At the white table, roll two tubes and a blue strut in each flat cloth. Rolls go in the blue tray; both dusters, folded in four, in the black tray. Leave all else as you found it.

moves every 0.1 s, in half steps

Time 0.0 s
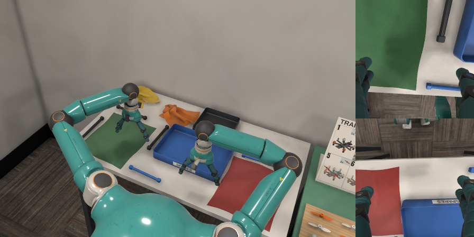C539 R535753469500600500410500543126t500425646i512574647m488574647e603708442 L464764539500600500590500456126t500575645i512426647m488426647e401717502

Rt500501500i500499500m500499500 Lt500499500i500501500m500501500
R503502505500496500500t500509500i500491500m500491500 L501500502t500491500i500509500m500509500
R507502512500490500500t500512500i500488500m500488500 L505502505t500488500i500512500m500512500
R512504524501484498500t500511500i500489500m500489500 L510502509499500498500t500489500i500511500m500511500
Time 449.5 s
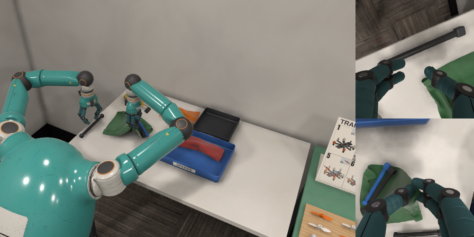C539 R466759550501600500455500411000t500493646i512503647m488504648e516719498 L411774575500600500580500561029t500524646i512477647m488477647e336725580

L499500483500476500500
L498500485500478500500
L497500489498482499500
L500500494498490499500
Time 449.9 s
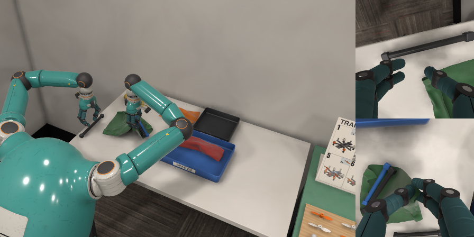C539 R466759550501600500455500411000t500493646i512503647m488504648e516719498 L410774571500600500567500574029t500524646i512477647m488477647e336724580

L501500498
hold
hold
R499502496 L511494505500502500500t500508500i500492500m500493500
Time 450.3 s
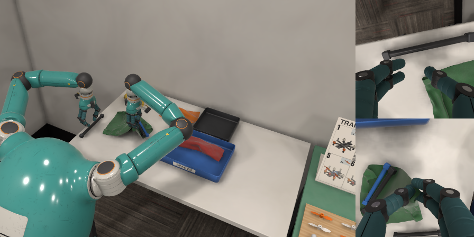C539 R466759550501600500455500411000t500493646i512503647m488504648e516719498 L410773571500600500566500575030t500524646i512477647m488477647e336724580

R497506489 L524488511500506500500m500492500
R496510484 L534486512500508500500
R496510484 L540486513500510500500
R494510484 L544486515502510501500
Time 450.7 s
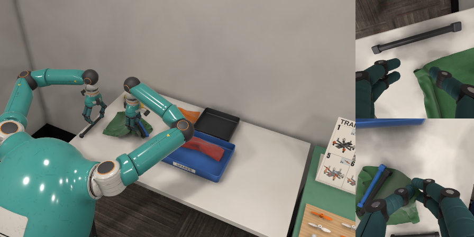C539 R465761547501600500455500411000t500493646i512503647m488504648e517719497 L418770574500600500570500571045t500532646i512470647m488469647e343724581

R495512482 L545486517502512501500
R495516482 L548488516500512500500
R495516482 L551490517500514500500
R495518482499500502500 L556494516500514500500
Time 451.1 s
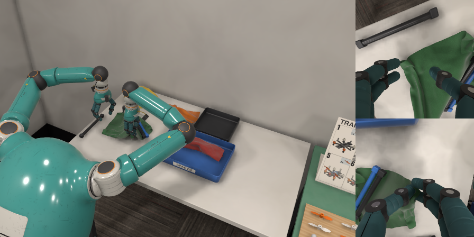C539 R464764543501600500455500411000t500493646i512503647m488504648e519721495 L429768577499600500577500564045t500532646i512469647m488469647e354723581

R495518482 L556496514500514500500
R495518482 L557498512500514500500
R495520482 L557500512502514499500
R496522484 L557504510502512499500
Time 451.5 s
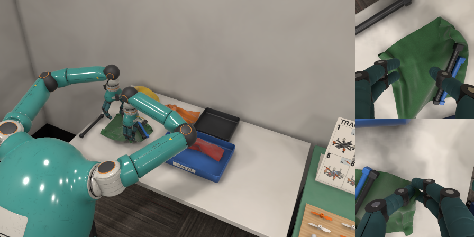C539 R463768539500600500455500411000t500493646i512503647m488504648e520723493 L441768580499600500583500556045t500532646i512469647m488469647e366723579

R498522485 L557508510501512498500
R498522487 L558512508500512500500
R495522488 L554514507500512500500
R495522488 L551516504501512498500
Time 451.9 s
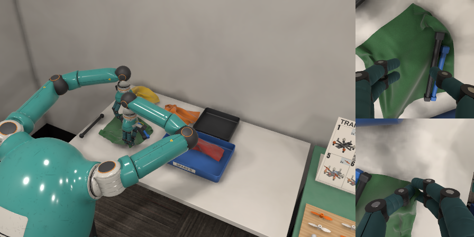C539 R462773536500600500455500411000t500493646i512503647m488504648e521725492 L453770581499600500588501548045t500532646i512469647m488469647e378724575

R497520489 L549518504501512498500
R498520491 L545520502502510501500
R498518493 L541520501502508501500
R498516493e504498495 L537518502501508498500
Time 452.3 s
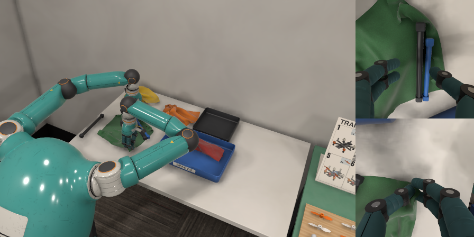C539 R462777534500600500455500411000t500493646i512503647m488504648e522727492 L462775582499600500591501541045t500532646i512469647m488469647e388726570

R498514493e504500495 L530514502501506498500
L516508501
R500502500 L506502500500502500500
hold
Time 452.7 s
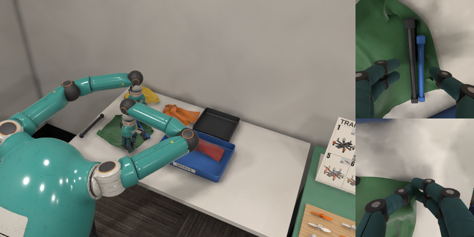C539 R462779534500600500455500411000t500493646i512503647m488504648e522727491 L466776582499600500592501539045t500532646i512469647m488469647e393727568

hold
L503506497501496498500t500498500i500501500m500501500
L506512493501494498500t500495499i500504499m500504499
L507516490500492500500t500499500i500501500m500501500
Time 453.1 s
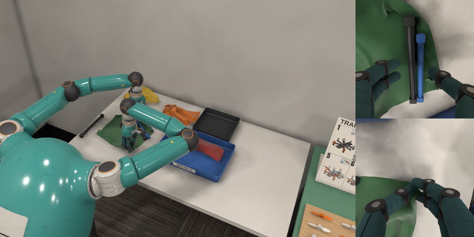C539 R462779534500600500455500411000t500493646i512503647m488504648e522727491 L466778581500600500591500542041t500529645i512471647m488471647e393727568

L508518488500492500500t500499500i500501500m500502500
L505522491500492500500t500501500
L504524493500490500500
L504524495
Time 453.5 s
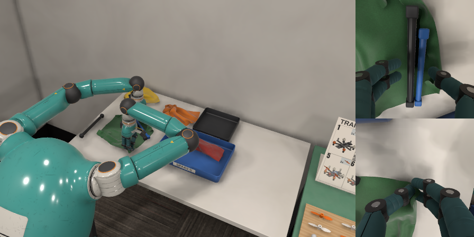C539 R462779534500600500455500411000t500493646i512503647m488504648e522727491 L468782579500600500588500548041t500530646i512471647m488472647e393730568

L503522497
L500520500
L500516500
L500510500
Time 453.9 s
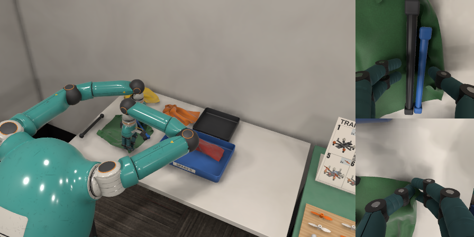C539 R462779534500600500455500411000t500493646i512503647m488504648e522727491 L468786579500600500588500548041t500530645i512471647m488472647e393732568

hold
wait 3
L500502500
L500504500
L500504500
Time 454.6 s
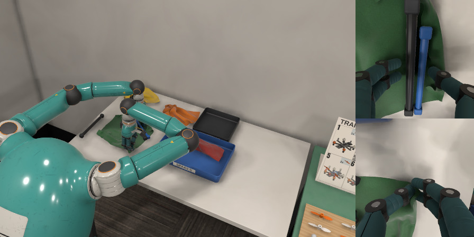C539 R462779534500600500455500411000t500493646i512503647m488504648e522727491 L468787579500600500588500548041t500530645i512471647m488472647e393732568

L500504500
hold
L500502500
L500502500
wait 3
Lm500499500
hold
hold
L500500500t500495500i500505500m500505500
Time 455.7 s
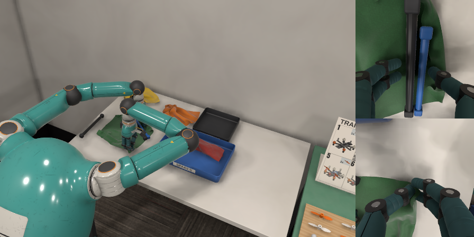C539 R462779534500600500455500411000t500493646i512503647m488504648e522727491 L468787579500600500588500548041t500530645i512471647m488472647e393733568

hold
Lt500495500i500505500m500505500
Lt500495500i500505500m500505500
Lt500495500i500505500m500505500
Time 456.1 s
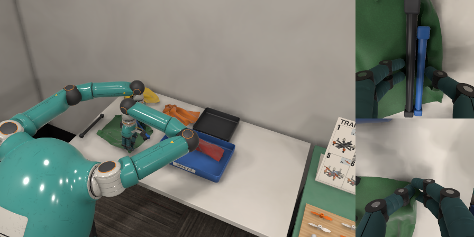C539 R462779534500600500455500411000t500493646i512503647m488504648e522727491 L468787579500600500588500548029t500523645i512477647m488478647e393733568

Lt500495500i500505500m500505500
Lt500499500i500505500m500505500
Lt500497499i500503499m500503499
Lt500493498i500505498m500505498
Lt500490497i500507498m500507498
